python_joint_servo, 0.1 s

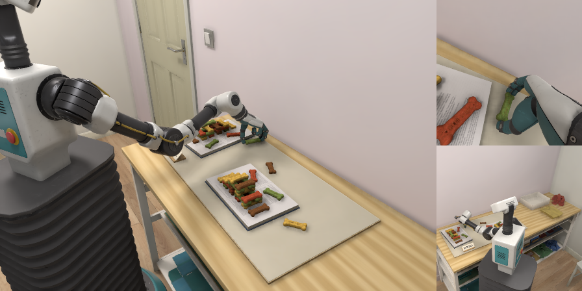R joints 44 13 58 -14 -70 40, 635 -420 31, 0 0 -100, 71 -71 0, 65, tips 15 6 124, 24 85 125, 6 87 125, -10 41 57, -22 42 52. Torso joints 320. Base. Camera -509 -897 734, 75 42 -51, 47 -88 -5
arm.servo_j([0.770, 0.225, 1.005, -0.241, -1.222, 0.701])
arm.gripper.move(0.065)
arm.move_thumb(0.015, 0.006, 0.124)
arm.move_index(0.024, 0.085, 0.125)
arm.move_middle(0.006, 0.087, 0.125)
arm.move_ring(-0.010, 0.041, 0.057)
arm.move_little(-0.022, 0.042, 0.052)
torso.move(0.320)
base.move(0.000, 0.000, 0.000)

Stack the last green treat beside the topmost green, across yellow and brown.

arm.servo_j([0.749, 0.184, 1.131, -0.247, -1.312, 0.649])
arm.gripper.move(0.050)
arm.move_thumb(0.015, 0.019, 0.124)
arm.move_index(0.023, 0.077, 0.125)
arm.move_middle(0.006, 0.085, 0.125)
arm.move_little(-0.021, 0.042, 0.051)
